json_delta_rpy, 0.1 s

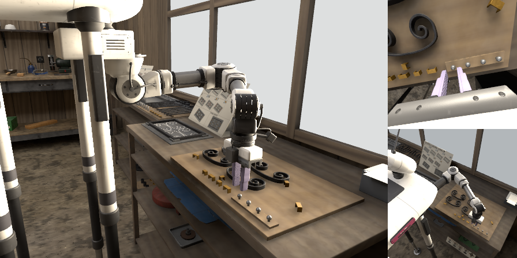R 440 -375 65, 0 0 -100, 1 -100 0, 24. Base. Camera -26 -930 434, 47 84 -28, 87 -49 1

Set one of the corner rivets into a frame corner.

{"arm": {"position": {"x": -0.7, "y": 0.0, "z": -1.4}}}
